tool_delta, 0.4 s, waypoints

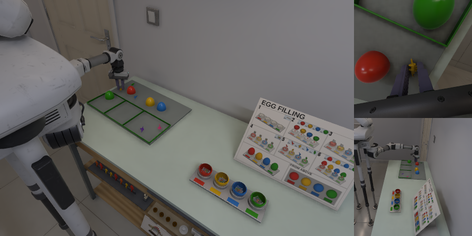R -323 737 1137, 0 100 0, -100 0 2, 18. Base. Camera 761, 3 65 76, 100 -5 0

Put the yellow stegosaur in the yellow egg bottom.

R500500485500500500494 B500500500
